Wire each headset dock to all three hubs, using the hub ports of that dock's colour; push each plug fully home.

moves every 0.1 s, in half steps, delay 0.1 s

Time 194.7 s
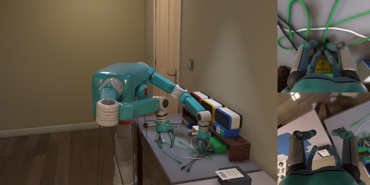C515 R533647552516599498581488558055t500466623i534500623m500534623r466500623e468589508 L597697635500600500414500552015t500514621i517500622m500485622r489500622e567623698

hold
L498496499i499500500
L498496499501504498500
L497496497501508496500
L490496497501512496500m500499500r499500500e503494503
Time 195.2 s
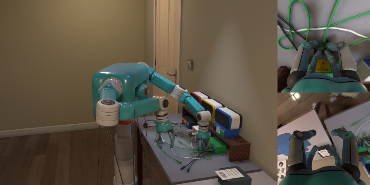C515 R533647552516599498581488558055t500466623i534500623m500534623r466500623e468589508 L597697635501600500415501553016t500514621i517500622m500485622r489500622e567623698

L481498498501514496500t500499500
L474498497501512496500
L472500500500510497500t500501500m500498500r496500500
L482498500i501500500m500499500
hold
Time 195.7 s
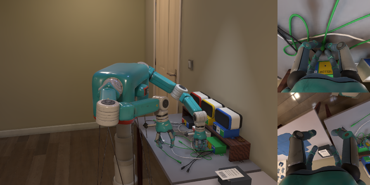C515 R533647552516599498581488558055t500466623i534500623m500534623r466500623e468589508 L592697634504600500422503562017t500514621i516500622m500483622r486500621e568623701

Lt500501501i501500501
hold
L497496500500502500500t500501502i498500501m500502501r501500502
L491492498499510507500t500499502i496500501m500503501
L484490497501516514500t500498501i495500500r502500501
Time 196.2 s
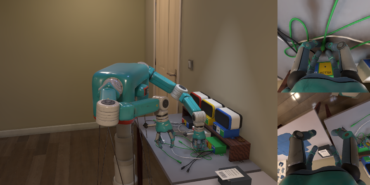C515 R533647552516599498581488558055t500466623i534500623m500534623r466500623e468589508 L591696634504600500423503563018t500515622i517500623m500484623r484500623e568623701

L478494498500516516500t500496501i494500500m500505500r505500500
L478498498500514513500t500501500i499500499m500505500r505500500
L484502500t500501500m500505500r505500500
L493504499500502503500m500502500r506500500
L497504500t500491496i489500495m500509495r508500495
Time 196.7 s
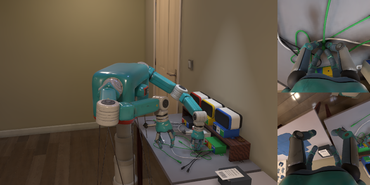C515 R533647552516599498581488558055t500466623i534500623m500534623r466500623e468589508 L587696634494600500430495571013t500515624i515500623m500488624r489500624e567623699

hold
Lt500493497i490500496r508500495
Lt500495498
hold
hold
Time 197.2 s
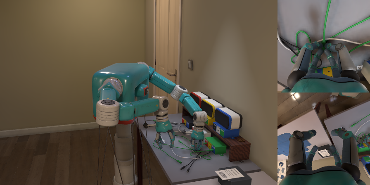C515 R533647552516599498581488558055t500466623i534500623m500534623r466500623e468589508 L587696633493600500430495572009t500512623i512500623m500490623r490500622e567623699

L499500502
hold
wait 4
Li490499496m499508496r507499497
L499498502i490499496m499508496r507499497
Li490499495m499508496r507499497
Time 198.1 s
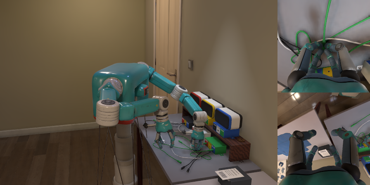C515 R533647552516599498581488558055t500466623i534500623m500534623r466500623e468589508 L587696633493600500430495572009t500512623i512500623m500490623r490500623e567623699

Li490499495m499507496r507499496
Li491500495m500507496
hold
L500500503
L515500504500496497500
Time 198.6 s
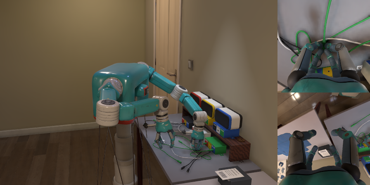C515 R533647552516599498581488558055t500466623i534500623m500534623r466500623e468589508 L587696634493600500430495572009t500512623i512500623m500490622r490500622e567623699

L532500508499492492500
L545502511499490489500
L545504511500490490500t500494497m500506497r506500497
L531504507501492493500
L512504504
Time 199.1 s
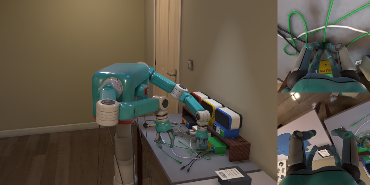C515 R533647552516599498581488558055t500466623i534500623m500534623r466500623e468589508 L596696635500600500425500566008t500512623i512500623m500491622r491500622e568622699

hold
L500504503
Li490500495m500507496r508500496
L500498500t500493496i489500494m500509495r509500495
Lt500492496i488500494m500510495r510500495
Lt500491496i486500493m500511494r511500494
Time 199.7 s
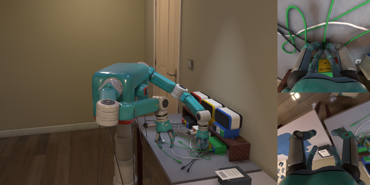C515 R533647552516599498581488558055t500466623i534500623m500534623r466500623e468589508 L597696635500600500425500566008t500512623i512500623m500491622r491500622e568622699

Lt500490495i485500492m500512493r512500493
L499498502t500489494i484500490m500513492r513500492
Lt500488493i483500489m500514491r515500491
Li482500489m500515491r515500491
Lt500487493i480500488m500515491r515500491
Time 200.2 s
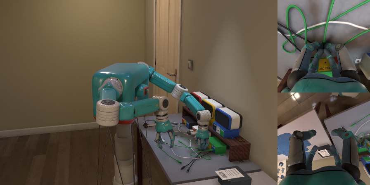C515 R533647552516599498581488558055t500466623i534500623m500534623r466500623e468589508 L597696635501600500425500566004t500512622i512500623m500494620r494500620e568622699

Lt500486492i479500487m500515491r514500491
Li479500486m500515490r514500490
L499504502t500490494i484500490m500509494r508500494
L499506502t500500498i497500496m500496500r496500500
Lt500508500i507500499m500486503r485500503
L499506502t500509501i509500500m500484504r484500504
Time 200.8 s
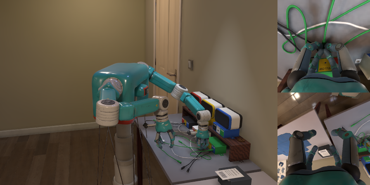C515 R533647552516599498581488558055t500466623i534500623m500534623r466500623e468589508 L597696636500600500425500566010t500514622i513500622m500490620r490500620e568622699

Lt500509501i510500501r488500503
Lt500504501m500494501
Lt500501500i502500500
Lt500499500i499500500
Lm500501500r501500500
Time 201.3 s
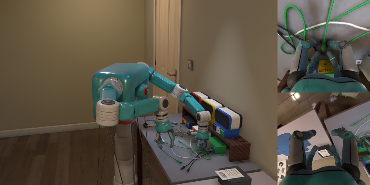C515 R533647552516599498581488558055t500466623i534500623m500534623r466500623e468589508 L597697636500600500425500566029t500521623i521500623m500479623r479500623e568623699

L499494502
L499490502
L500490500
hold
hold
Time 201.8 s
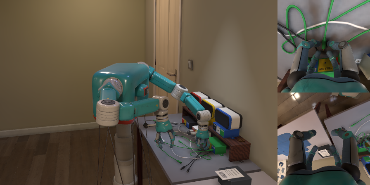C515 R533647552516599498581488558055t500466623i534500623m500534623r466500623e468589508 L597696636500600500425500566028t500521623i520500623m500480623r480500623e568622699

hold
L484500500500504503500
L473502501499510507500
L472502503499510507500
L479500501499508504500
L487498500
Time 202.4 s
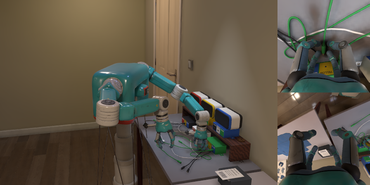C515 R533647552516599498581488558055t500466623i534500623m500534623r466500623e468589508 L592697636496600500429498570028t500521623i520500623m500480623r480500623e568623701

hold
hold
hold
L497500500502502501500t500496500i496500500m500505500r505500500
L497502500
Lt500496500m500505500r505500500
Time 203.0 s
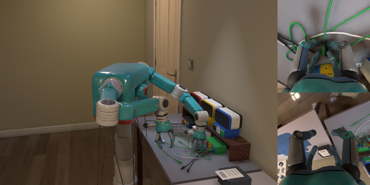C515 R533647552516599498581488558055t500466623i534500623m500534623r466500623e468589508 L591697636495600500430497571024t500519623i519500623m500481623r482500623e567624700

L500500500t500495500i496500500m500505500r505500500
Li496500500m500501500r503500500
Lt500495500i496500500r500500499
Lt500495500i496500500r499500499
Lt500495500i496500500
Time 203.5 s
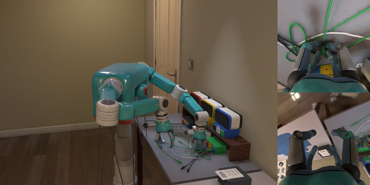C515 R533647552516599498581488558055t500466623i534500623m500534623r466500623e468589508 L591697636495600500430497571015t500512623i513500623m500484623r484500623e567624700

L499496502t500501500i495500500
Lt500490494i486500492m500516492r515500493
Lt500479486i472500479m500530480r529500481
Lt500472479i465500467m500537469r537500470
Lt500474480i466500469m500535470r535500471
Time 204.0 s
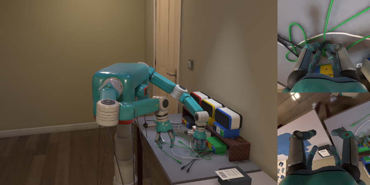C515 R533647552516599498581488558055t500466623i534500623m500534623r466500623e468589508 L591697636495600500430496571008t500509622i509500622m500488622r488500621e567624700

Li467500470m500534471r534500472
Lt500477483i471500475m500532474r532500475
Lt500481486i475500480m500528479r527500480
L500492500501494496500t500485490i479500486m500523485r523500485
L504484498499488492500t500489493i485500491m500518490r517500490
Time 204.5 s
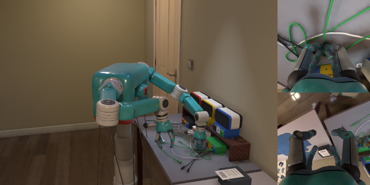C515 R533647552516599498581488558055t500466623i534500623m500534623r466500623e468589508 L591697636496600500430497571006t500508622i508500621m500488622r488500622e568624700

L511480496501478486500t500493496i491500495m500512494r511500494
L518480497502472481500t500497499i496500498m500507497r506500497
L519488495501474483500
L517494495500478487500
L508498496501488493500t500494497i494500497m500509496r509500496
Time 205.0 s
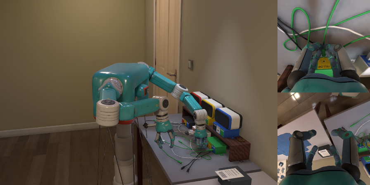C515 R533647552516599498581488558055t500466623i534500623m500534623r466500623e468589508 L596694635509600502416506555009t500509623i509500622m500487623r486500623e568622700

L503498500501496496500t500493496i492500496m500511495r510500495
Lt500492496i491500495m500512494r512500494
Lt500491495i490500494m500513492r513500493
Li488500494m500514492r514500493
L506498502499500504500t500490494i487500492m500516491r515500492
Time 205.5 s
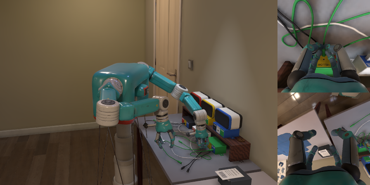C515 R533647552516599498581488558055t500466623i534500623m500534623r466500623e468589508 L597694634511599503415508552008t500509623i508500622m500487623r487500622e568622699

L513498506t500489494i486500492m500517491r516500491
L515498504t500488493i485500491m500518490r517500490
L510500503499500502500i484500490m500519489r518500490
L507502501t500487492i483500488m500520488r520500488
L506502502500500500500i482500488m500521487r521500488
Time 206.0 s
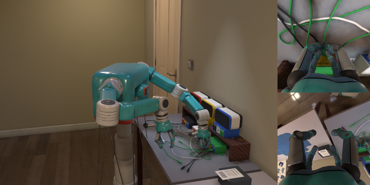C515 R533647552516599498581488558055t500466623i534500623m500534623r466500623e468589508 L600694635509600502415506552007t500508622i508500622m500488623r487500622e568622699

L507496503502500494500t500486491i480500487m500522486r522500487
L510492503503500487500t500485491i479500486m500523485r522500486
L512490504503500487500t500486492i481500487m500521487r521500487
L516490505503500487500t500491494i487500491m500516491r515500491
L521490506t500495497i493500496m500510495r509500495
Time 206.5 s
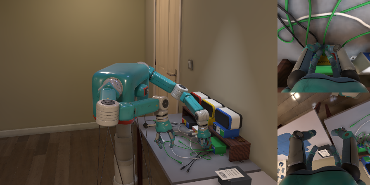C515 R533647552516599498581488558055t500466623i534500623m500534623r466500623e468589508 L601694636515599504415511552006t500507622i508500622m500488623r488500623e568622699

L526492509t500496498m500509496r508500496
L528492510t500494497i491500496m500510495r510500495
L528494510t500492496i490500495m500511494r512500494
L526492509500498500500t500491495i489500494m500513493r513500493
L522492508499498504500t500490495i487500493m500514492r514500492
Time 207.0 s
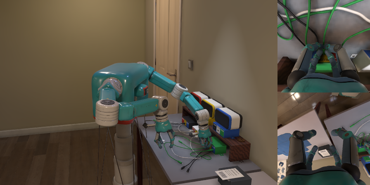C515 R532647552517599498581488558055t500466623i534500623m500534623r466500623e468589508 L603693636515599504415511552008t500509623i509500622m500488623r487500623e568621698

L515494507500500503500t500489494i486500492m500515491r515500491
L509494505t500488493i485500491m500517490r516500490
Lt500488493i484500490m500518489r518500489
L507496503t500488492i483500489m500519488r519500488
Lt500487492i482500488m500520487r520500487
